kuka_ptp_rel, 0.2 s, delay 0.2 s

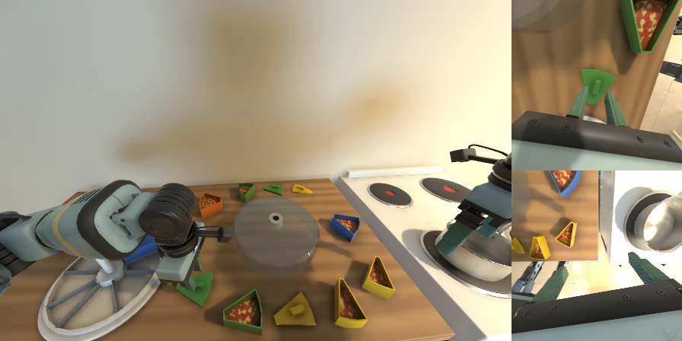R joints 149 62 -114 108 -72 94 16, 449 -351 198, 1 -1 -100, 45 -89 1, 110. L joints 95 48 -72 131 84 -102 -6, 365 188 61, 0 0 -100, -100 -6 0, 31. Torso joints 442. Base. Camera 182 14 477, 84 13 -53, 15 -99 0

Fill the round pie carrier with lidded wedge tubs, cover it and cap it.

R: PTP_REL {A1 0.05, A2 -0.02, A3 0.02, A4 -0.03, A5 0.02, A6 0.03, A7 -0.01}
L: PTP_REL {A1 -1.67, A2 0.07, A3 -1.27, A4 -0.47, A5 -2.55, A6 1.37, A7 -0.58}
